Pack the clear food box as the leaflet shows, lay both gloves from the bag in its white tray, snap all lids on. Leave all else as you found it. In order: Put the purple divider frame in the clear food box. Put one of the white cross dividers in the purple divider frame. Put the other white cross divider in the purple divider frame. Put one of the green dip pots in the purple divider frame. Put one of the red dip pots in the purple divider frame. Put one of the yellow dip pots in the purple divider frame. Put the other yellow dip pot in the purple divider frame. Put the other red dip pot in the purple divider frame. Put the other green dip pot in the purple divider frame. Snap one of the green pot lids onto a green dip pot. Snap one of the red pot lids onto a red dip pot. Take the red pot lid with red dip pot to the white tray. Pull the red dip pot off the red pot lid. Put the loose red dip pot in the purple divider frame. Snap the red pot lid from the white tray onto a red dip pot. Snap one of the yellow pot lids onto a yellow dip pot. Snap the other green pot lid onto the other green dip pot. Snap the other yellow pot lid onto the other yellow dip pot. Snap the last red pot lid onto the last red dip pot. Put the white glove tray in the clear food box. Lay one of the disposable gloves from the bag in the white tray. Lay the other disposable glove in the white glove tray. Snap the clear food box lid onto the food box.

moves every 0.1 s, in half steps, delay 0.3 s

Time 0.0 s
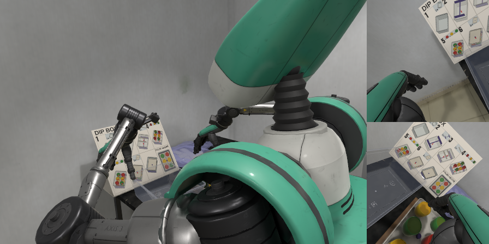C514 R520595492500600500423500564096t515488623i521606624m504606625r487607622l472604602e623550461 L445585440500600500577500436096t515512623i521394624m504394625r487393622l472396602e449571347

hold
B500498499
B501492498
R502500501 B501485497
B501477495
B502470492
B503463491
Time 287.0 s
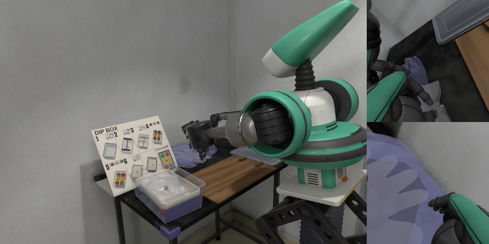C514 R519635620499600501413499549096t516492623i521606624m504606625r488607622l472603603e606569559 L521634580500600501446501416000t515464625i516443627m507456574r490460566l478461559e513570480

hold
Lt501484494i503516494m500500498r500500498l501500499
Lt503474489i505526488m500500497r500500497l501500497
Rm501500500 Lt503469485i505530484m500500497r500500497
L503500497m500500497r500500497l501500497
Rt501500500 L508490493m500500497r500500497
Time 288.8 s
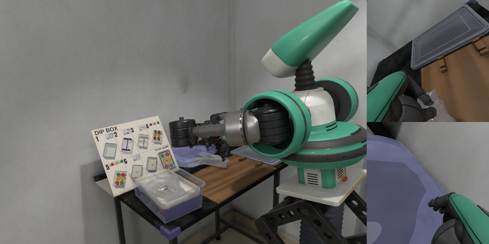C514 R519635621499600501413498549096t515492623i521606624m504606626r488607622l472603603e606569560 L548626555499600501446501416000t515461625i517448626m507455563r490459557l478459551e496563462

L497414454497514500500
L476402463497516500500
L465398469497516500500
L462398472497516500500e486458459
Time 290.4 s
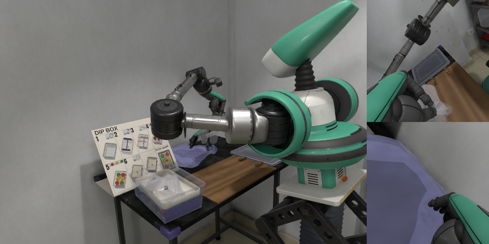C514 R519635621499600501413499549096t516492623i521606624m504607625r488607622l472603603e606569559 L532565515499600500423500437000t515461625i517448626m507455563r490457556l478459551e486542427

L413494430
L411496432
L411496432
L411494432
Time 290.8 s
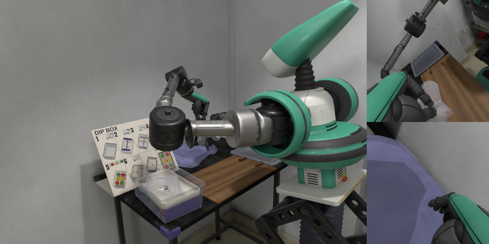C514 R519635621499600501413499549096t516492623i521606624m504607625r488607622l472603603e606569559 L513564501499600500423500437000t515461625i517448626m507455563r490457556l478459551e487544411

Rt500501500 L413494430
L414494432
L420496439
L438496453
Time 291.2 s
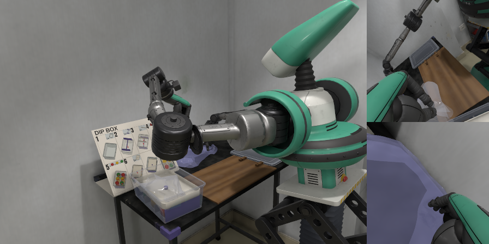C514 R519635621499600501413498549096t516491623i521606624m504606626r488607622l472603603e606569559 L494563486499600500423500437000t515461625i517448626m507455563r490457556l478459551e490546399

L461498470
L481498487
hold
Rm501499500
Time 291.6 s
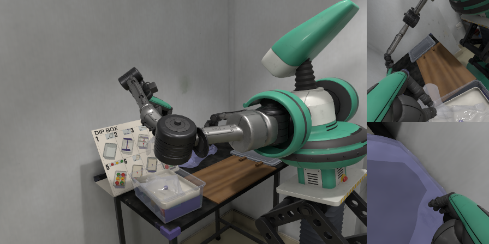C514 R519635621499600501413498549096t515491623i521606624m504606626r488607622l472603603e606569559 L478562474500600500423500437000t515461625i517448626m507455563r490457556l478459551e492547395

hold
hold
hold
hold
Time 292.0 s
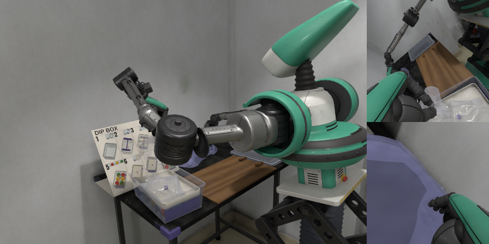C514 R519635621499600501413498549096t515491623i521606624m504606625r488607622l472603603e606569559 L475562472500600500422499437000t515461625i517448626m507455563r490457556l478459551e492547395

hold
hold
Rm499500500
hold
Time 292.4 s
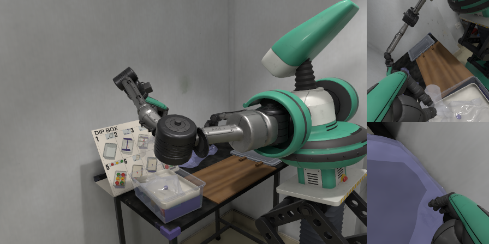C514 R519635621499600501413498549096t516491623i521606624m505606625r488607622l472603603e606569559 L475562472499600500422499437000t515461625i517448626m507455563r490457556l478459551e492547395

hold
Rm500499500
hold
hold
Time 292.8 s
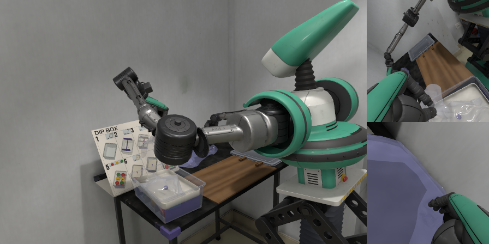C514 R519635621499600501413498549096t516491623i521606624m504607625r488607622l472603603e606569559 L475562472499600500422499437000t515461625i517448626m507455563r490457556l478459551e492547395

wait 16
L503528500
Rt501501500m501499501 L504556499
L503570495500500497500
L504572489
L502572485
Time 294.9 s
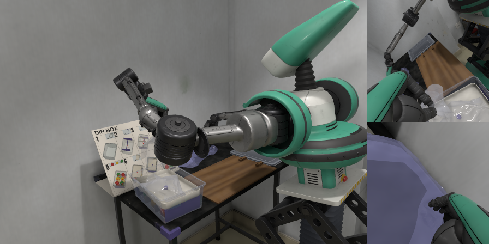C514 R519635621499600501413499549096t516491623i521606624m504606625r488607622l472603603e606569559 L475564472499600500422499437000t515461625i517448626m507455563r490457556l478459551e493547394

Rm500499500 L504570480
L506568476
L507566475
L511564477
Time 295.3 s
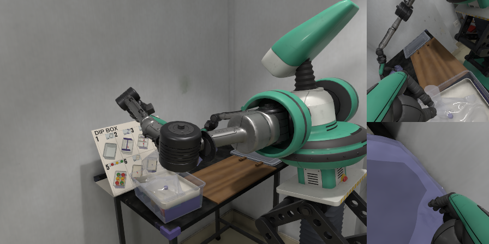C514 R519635621499600501413498549096t516492623i521606624m505606626r488607622l472603603e606569559 L476580470501600499422500437000t515461625i517448626m507455563r490457556l478459551e495549389

Rt499500500 L516564478
Rm499500500 L518560479
L521558479
L522554483
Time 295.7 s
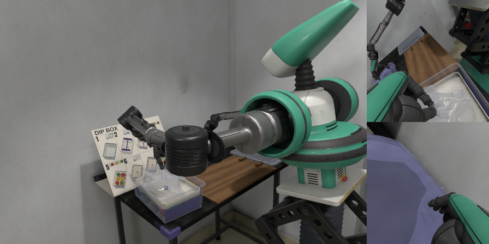C514 R519635621499600501413498549096t516492623i521606624m504606625r488607622l472603603e606569559 L478595465501600499422500437000t515461625i517448626m507455563r490457556l478459551e499549383

L525548486e512504484
Re498498501 L525544489
L522538492
L513522494
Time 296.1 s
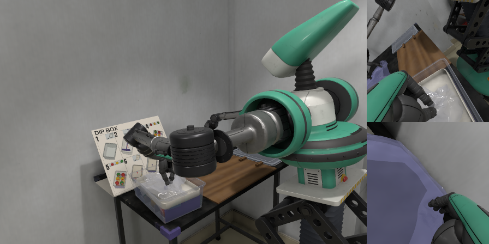C514 R519635621499600501413498549096t515491623i521606624m504607625r488607622l472603603e606569559 L482607461500600499422500437000t515461625i517448626m507455563r490457556l478459551e503548379

Rt500498501
Rt500497500m501499500
hold
Rt501499499
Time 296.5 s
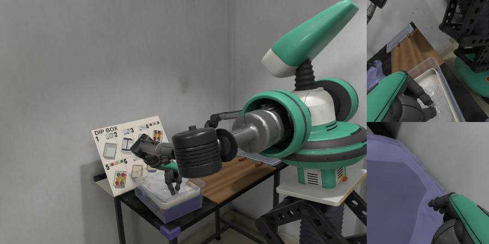C514 R519635621499600501413498549096t515491623i521606624m503607625r488607622l472603603e606568559 L486615459500600499422500437000t515461625i517448626m507455563r490457556l478459551e504548377

L500500500
Rt501500500
Rt501501501
Rt501503501m500500501
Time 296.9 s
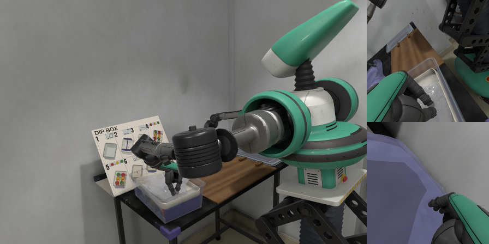C514 R519635621499600501413499549096t515489622i521606624m504606625r488607622l472603603e606568559 L486615459500600499422500437000t515461625i517448626m507455563r490457556l478459551e504548376

hold
Rt501504501
Rt501502500
hold
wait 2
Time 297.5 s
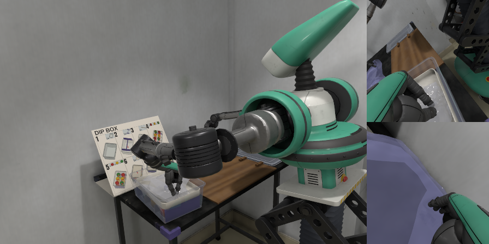C514 R519635621499600501413498549096t516491623i521606624m504607626r488607622l472603603e606568560 L486615458500600499422500437000t515461625i517448626m507455563r490457556l478459551e504548376

Rm500500499
Rt500501500
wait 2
Lt503478490i504521490m500500502r500501502l500500501
Rm500499501 Lt501496497i500502498m500501507r500504504l501503503
Rt499501501 Lt500511500i499486500m500500508r500502508l501502505
Lt500514500i498483499r500501505l500501504
Lt500514501i499484500m500500502r500500503l500500503
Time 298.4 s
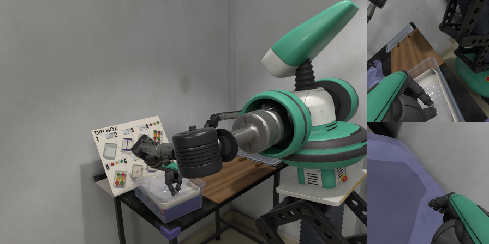C514 R519635621499600501413499549096t516491623i521606624m504607625r488607622l472603603e606568559 L486615458500600499422500437000t515461625i516448626m507455564r490458557l478459552e504548376

Lt500506500i499494500m499500502r500500502
Lr500500502l500500502
R500500500 L501496502m500500502r500500502
R500482500 L500474503i500501500r500500502l501500502
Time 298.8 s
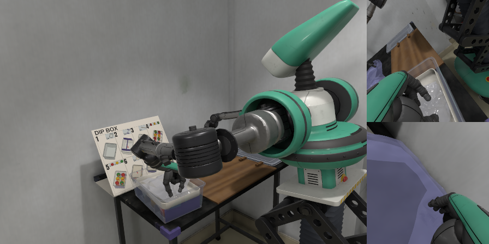C514 R519635620499600501413499549096t516492623i521606624m504606625r488607622l472603603e606568559 L486615458500600500422500437016t515475624i515431625m507455571r490460563l478461557e504548376

R500458500 L498448501e506500492
R500434500t500497500 L500438500m500501501e508502491
R502422499t500496500 L502444499
R502432499t500497499 L502466499
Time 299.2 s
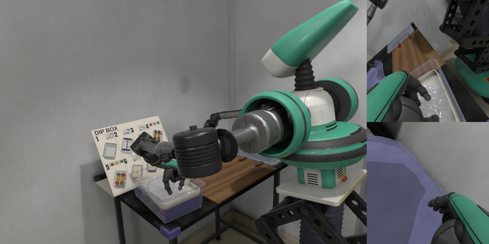C514 R519633621499600501413499549096t515492624i521606624m504606626r488607622l472603603e607568560 L486612459500600499422500437017t515475624i515431625m507456573r490460566l479461559e505548376

R500452500
R500474500t500499500
R500490500t500499500
hold
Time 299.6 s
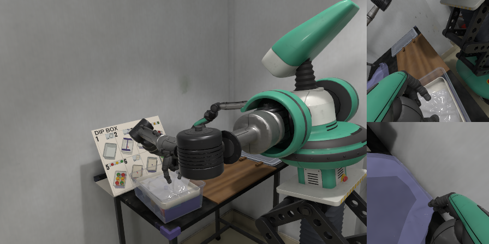C514 R519619620499600501413498549096t515489623i521606624m504606626r488607622l472603603e612562564 L486602458500600500422500437016t515475624i515432625m507457574r490460566l479461559e506548375

hold
L501498504501510502500
L500498516501518502500
L502498554501514502500
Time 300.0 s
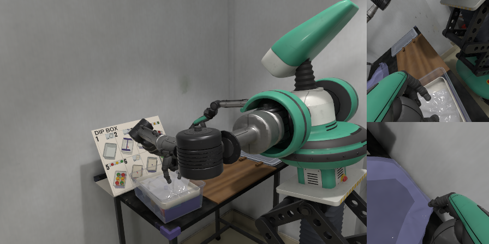C514 R519616621499600501413499549096t515488623i521606624m504606626r488607622l472603603e612560564 L486602459500600499422500437016t515475624i515432625m507457574r490460566l479461559e506548375

L504500587
L505510588
L504522565500500500500
L503538534
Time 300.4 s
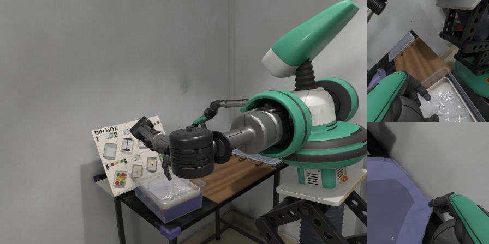C514 R519616620499600501413498549096t515488623i521606624m504606626r488607622l472603603e612560564 L487602466500600500417500444016t515475624i515432625m507457574r490460566l479461559e502549380

L502552509
L500558497
L497556497
L489538494
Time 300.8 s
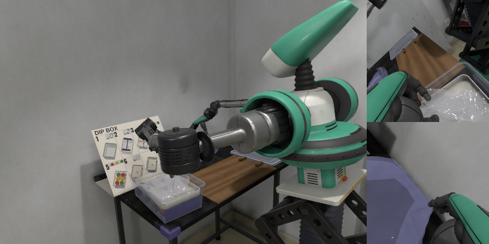C514 R519616621499600501413499549096t515488623i521606624m504606626r488607622l472603603e612560564 L488608478500600500417500444016t515475624i515432625m507457574r490460566l479461559e494552391

L481516487
L478498484
L481482485
L488454489
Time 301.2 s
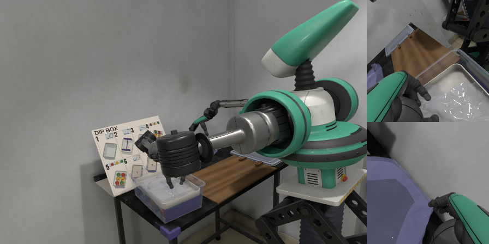C514 R519616621499600501413499549096t515488623i521606624m504606626r488607622l472603603e612560564 L486618477500600500417500444016t515475624i515432625m507457574r490460566l479461559e494554391

L495430497
L500426500
L501436502
L501462502
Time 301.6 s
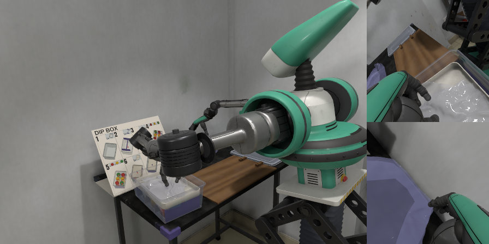C514 R519616620499600501413499549096t515488623i521606624m504606626r488607622l472603603e612560564 L483612475500600501417500444016t515475624i515432625m507457574r490460566l479461559e495553390

L500486500
hold
hold
hold
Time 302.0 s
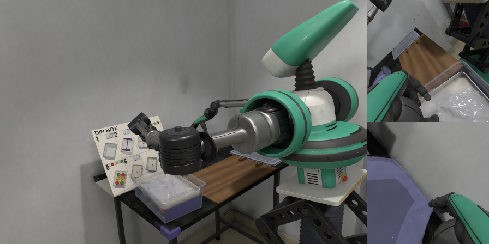C514 R519616621499600501413498549096t515488623i521606624m504606626r488607622l472603603e612560564 L483601475500600501417500444016t515475624i515432625m507457574r490460566l479461559e495551389

hold
L502500499
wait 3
L520500520
L542500543500498500500
L558500561
L566498570500498500500e481502536
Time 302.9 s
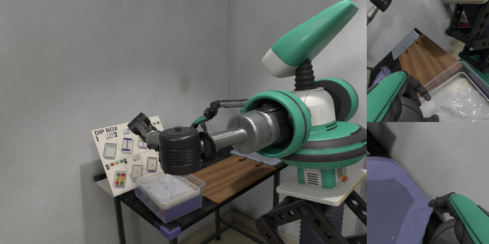C514 R519616621499600501413499549096t515488623i521606624m504606626r488607622l472603603e612560564 L483601475500600500417500444016t515475624i515432625m507457574r490460566l479461559e495551389

L572498573
L573498574500498500500
L573500574
L569500570503496500500
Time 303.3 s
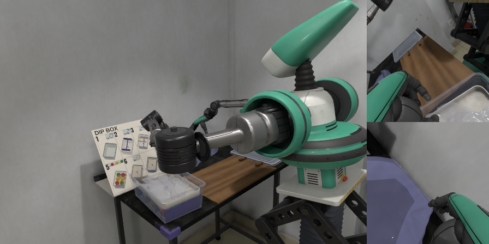C514 R519616621499600501413499549096t515488623i521606624m504606626r488607622l472603603e612560564 L494601486500600500418500443016t515475624i515432625m507457574r490460566l479461559e492552395

L556500558
L540498540
L521498521
Le498494507
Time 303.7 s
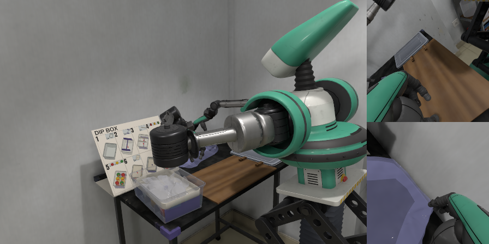C514 R519616621499600501413499549096t515488623i521606624m504606626r488607622l472603603e612560565 L508601500500600499418500442016t515475624i515432625m507457574r490460566l479461559e488554408

hold
hold
hold
Ri499500500m500494500r500498500
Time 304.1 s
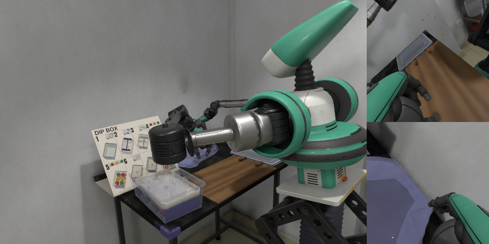C514 R519616621499600501413499549096t515488623i521606624m504606626r488607622l472603603e612560565 L516601507500600500419500441016t515475624i515432625m507457574r490460566l479461559e486555413

Ri497500500m500470495r500479501l501493503
Ri495500500m501447475r500447486l503466505
Ri495500500m502450459r502438456l506441485
Rm502472458r502461447l506447457
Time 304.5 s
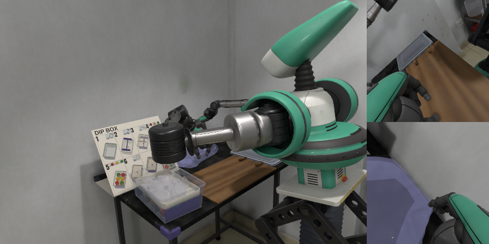C514 R519616621499600501413498549096t515488623i521606624m504601626r488605622l472603603e612560565 L516601507500600501419500441016t515475624i515432625m507457574r490460566l479461559e486554413

Rm501491475r501488462l501475456
Rr501500485l501498474
Rm500499496l500501492
Rm500500498l500501497
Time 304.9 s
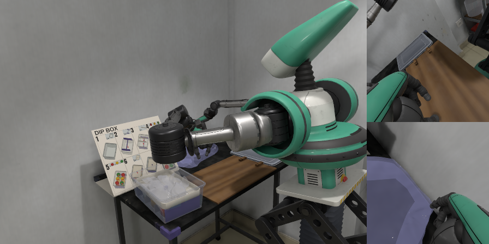C514 R519616621499600501413498549072t515488623i515605624m506545581r489540574l477537577e612560565 L516601507500600501419500441016t515475624i515432625m507457574r490460566l479461559e486554413

Rl501500498 Li500499500
Rl501500498 Lt500506502i500491502
Lt499519502i499478502
Lt500530500i500470499
Lt500529497i500474496
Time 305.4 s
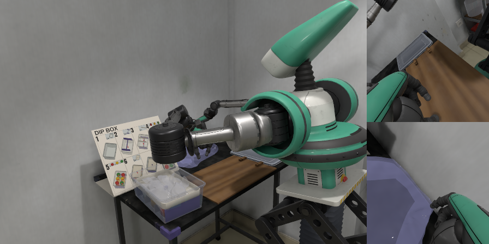C514 R519616621499600501413499549072t515488623i515606624m506544574r490540566l478539561e612560565 L516601507500600501419500441016t515475624i515432625m507457574r490460566l479461559e486554413

hold
hold
hold
hold
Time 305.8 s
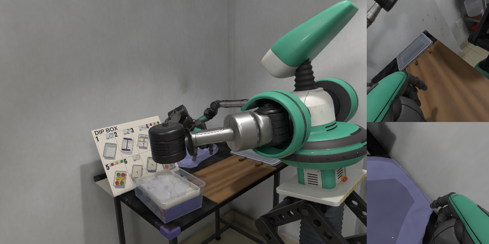C514 R519616621499600501413499549072t515488623i515606624m506544574r490540566l479539560e612560565 L516601507500600501419500441060t515504625i515401625m506457574r490460566l479461559e486554413

hold
R529500496500490500500t500505502i500489502 L519500518t500496501i500512502
R559500491500480500500t500511502i500483500 L539500538500498500500t500490501i500517498
R588500492498472501500t500511501i500484496e601502531 L557500556t500487501i500516495
R606500487497464500500t500510500i500488489e612502524 L568500568500496500500t500489498i500512487
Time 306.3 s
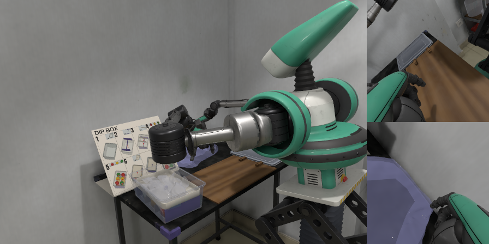C514 R519616621499600501413499549072t515488623i515606624m506544574r490540566l479539560e612560565 L516601507500600501419500441071t515512623i515395624m506457574r490460566l479461559e486554413

R613498486499460498500t500509495i501489484e611504515 L572502573t500490493i501511486
R612500482499460498500t500510489i501490488e603508505 L572502573t501489486i502510490
R610498483498460501500t500512483i501490494e595504499 L569500573503496500500t501489485i502510496
R612500485497460500500t500510487i501491499 L570502571t501489489i501509499
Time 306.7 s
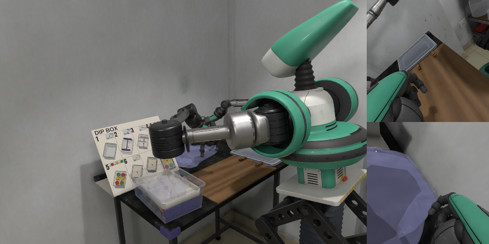C514 R535616618498600501405498531049t515500625i515585620m506544574r490540566l479539560e632561570 L527601518500600500420500440047t515498624i515416618m506457574r490460566l479461559e485555425

R613500486497460500500t501511493i501495500 L572502573503496500500t501489495
R612500485497460500500t502510498i501495500 L570500574502496499500t501490498i501505499e528494587
R612500485499460498500t501510499i500496500 L570500574502496499500t500495500i500501500e535492589
R612500485499460498500t500499499i500498499r500500499 L572500573t500500499i501504498m500500499r500500499l500500499e540494582
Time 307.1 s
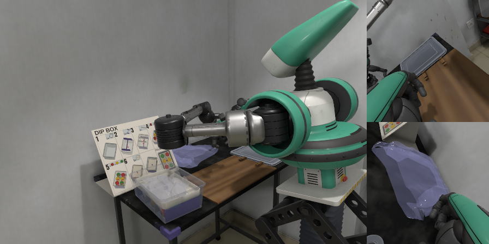C514 R559616615498600501400498502027t516515609i517571608m506544574r490540566l479539560e653562570 L542602534501600500421501439025t516484608i517430608m506457574r490460566l479461559e488555444

R612500485497460500500t500501498i501494497m500500498r500500498l500501498 L572502573503496500500t500502500i500501500m500500501r500500499l500500501e547498581
R612498485497460500500t500501500i500499500m501500500r499500500l501500500 L570500574t501498500m500500501r499500500l500500501e553498579
R612500485499460498500m500500501r500500501 L570504574503496500500t501496500r500500501e558500572
R610502486499462498500t500502500m500500501r500500501l500500501 L569510573t500495500e563502569
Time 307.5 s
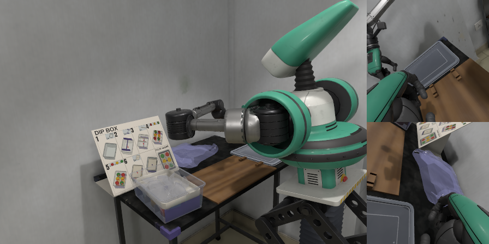C514 R583617611498600500404498473014t517525607i517566608m506544574r490540566l479539560e668561566 L558602549502600500422501437015t517475607i517434607m506457574r490460566l479461559e496555463

R603510487499464498500t501504499i501496499m500500499r500500499l500500499 L562530565503498500500t500496498i501506498m500500498r500500499l500500498
R591524489499466498500t500502500i500500501m499500500r499500500l500500501 L553554557503498500500t500499500i500501500m500499500r500500499l500500499
R557542493499478498500i500501500m500500501r500500501l500500501 L543572550t500498499i500502499m500500499
R521554497m500500501r500500501 L536580541t500501501i499497501m500500501
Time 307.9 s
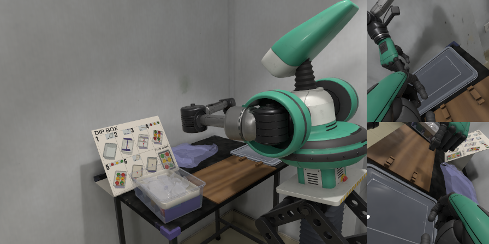C514 R606616607498600499415498447013t517527606i517565608m506543574r490540566l479539559e679558561 L574603565502600500424501435012t518473606i518435608m506457574r490460567l479461560e509554480

R503538497 L526570530r500500501
L518552521
L511528512
Le505498503
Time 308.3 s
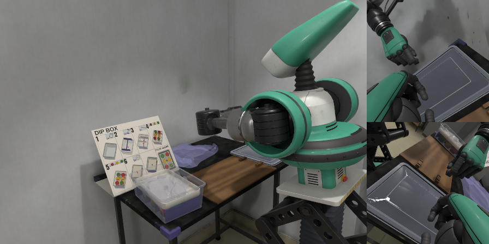C514 R619624606498600499425498434010t517529606i518565608m506543574r490540567l478539560e682559559 L585618575502600500424502435008t517470606i518437607m507457574r490460566l479461559e523562489

hold
L499500498
R500504500
R504528502498502501500
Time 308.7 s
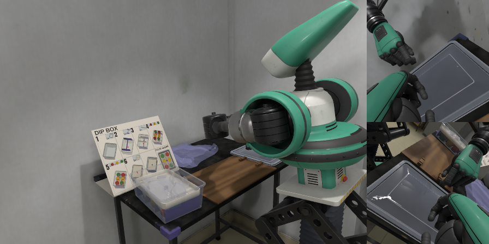C514 R619626605499600499425498434010t517529606i518565608m506543574r490540567l478539560e682559559 L588625578502600501424502434010t517471606i517435608m507457574r490460566l479461559e528566491

R507552502
R506554500
R501540502
R500526500
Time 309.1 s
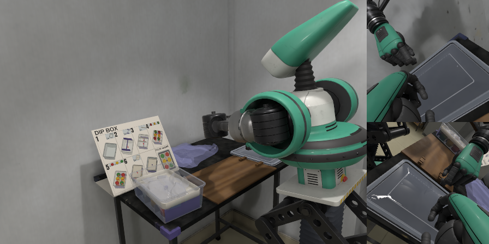C514 R619628606498600498424498435010t517529606i518565608m506543574r490540567l478539560e681560559 L587625578502600501425502434011t517471606i517435608m507457574r490460566l479461559e528565491

R499518498
hold
R502502499
hold
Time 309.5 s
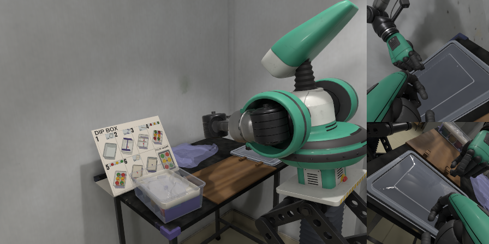C514 R620638606498600498424497435010t517529606i518565608m506543574r490540567l478539560e679563560 L587625578502600501425502434011t517471606i517435608m507457574r490460566l479461559e528565491

hold
Rt501503500i500498501
Rt500505500i500496501
Ri500495501
R501502502t500503500i500495500
